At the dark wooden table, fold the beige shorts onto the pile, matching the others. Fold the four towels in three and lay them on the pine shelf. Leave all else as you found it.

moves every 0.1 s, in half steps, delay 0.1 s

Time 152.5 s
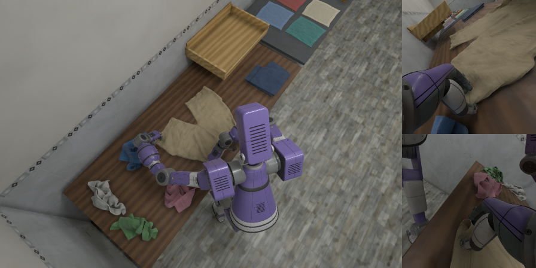C566 R528891374500600500432500427038t515521624i521573626m504573625r488574622e612840418 L430891411500600500441500419034t515478624i521429625m504429625r487428622e456837335

hold
Li500499500
Rt499502501i500496500m500497500r500496500 Lt500497500i500502500m500504500r500503500
Rt500504500i500494500m500495500r500495500 Lt500496500i500504500m500505500r500505500
Ri500494500m500495500r500495500 Lm500505500r500505500
Rt500506500i500494500m500495500r500495500 Lt500497500i500504500m500505500r500505500
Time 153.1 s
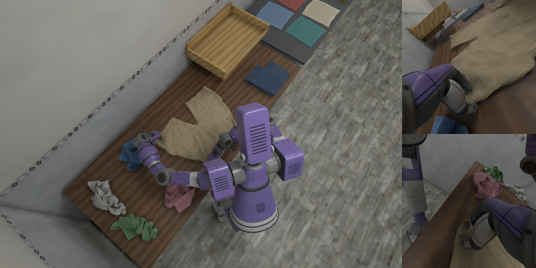C566 R528890374500600500432500427032t515522624i521568626m504569625r488569622e612840418 L430891411500600500441500419027t515475624i521432625m504433625r487432622e456837335

Ri500494500m500495500r500495500 Lt500497500i500504500m500505500r500505500
Ri500494500m500495500r500495500 Li500504500m500505500r500505500
Rt500506500i500493500m500495500r500495500 Lt500497500i500505500m500505500r500505500
Rt500506500i500493500m500495500r500495500 Lt500497501i500505500m500505500r500505500
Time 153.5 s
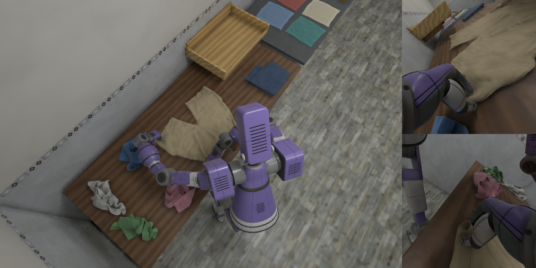C566 R528890375500600500432500427022t515525625i521561626m504563625r488564622e612840418 L430891411500600500441500419019t515472624i521436626m504439626r487438622e456837335

Rt500507500i500493500m500495500r500495500 Lt500497501i500505500m500505500r500505500
Rt500507499i500493499m500495500r500494500 Lt500496500i500506500m500506500r500505500
Rt500508499i500493499m500495500r500494500 Lt500494500i500506500m500506500r500505500
Rt500508499i500493499m500495500r500494500 Lt500494500i500507500m500506500r500505500
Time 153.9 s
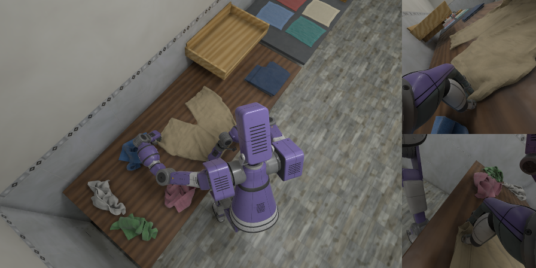C566 R528890375500600500432500427010t515530625i521553626m504557626r488557622e612840418 L430890411500600500441500419009t515468625i521440626m504446626r487444622e456837335

Rm500495500r500494500 Lt500494499i500508499m500506499r500505500
Rt501502499i500494498m500494499r500494499 Lt500494500i500509499m500506500r500506500
Rm500494499r500494499 Lt499494500i500508499r500506500
Rm500494499 Li499508498
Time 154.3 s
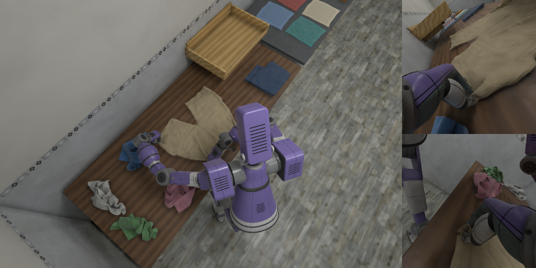C566 R528890374500600500432500427005t514530625i522550625m504551625r488550622e612840418 L430890411500600500441500419000t516464626i522447626m504451627r487451622e456837335

Rt501510498i499496499m500499499r500497500 Lt500493499i499504499
Rt503522493i498490496m501497497 Lt501482494i498511496m500506496
Rt504532487i497483492m501494495 Lt503471487i498517492m501510494
Rt505533486i498481491m501492496 Lt504464482i498522490m501512493
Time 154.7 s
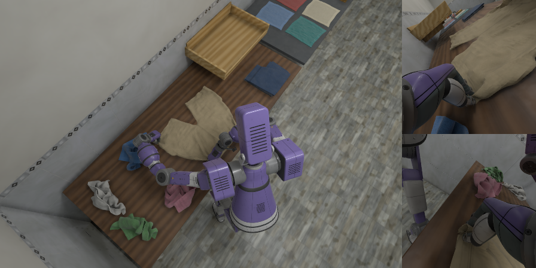C566 R528890374500600500432500426002t514533624i521550626m504551625r488548622e612840418 L430890411500600500441500419000t515463626i521449626m503450627r487453622e456837335

hold
hold
Rt505532486m500490495
Ri498479490
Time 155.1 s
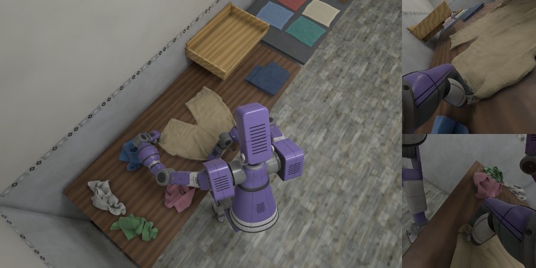C566 R528890374500600500432500426001t514535624i520551626m504551625r488547622e612840418 L430890411500600500441500419000t516462625i521449626m508450627r487453622e456837335

hold
hold
Rt505532486
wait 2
R503492503m502489495 L503484503
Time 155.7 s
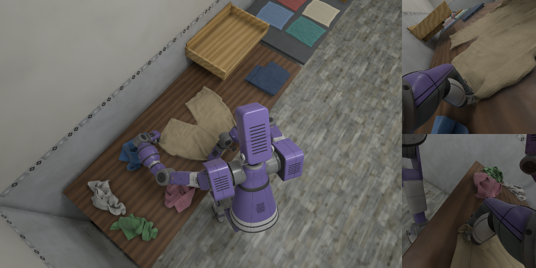C566 R528890374500600500432500427000t513535624i522550626m502551625r488547622e612840418 L430890411500600500441500419000t516462625i521449626m508450627r487453622e456837335

R505482506 L506466506500496500500
R505476506t506532486 L506456508
R505474506i496480490m503488494 L507456511500496500500
R506480508t506533485 L513450519500496500500
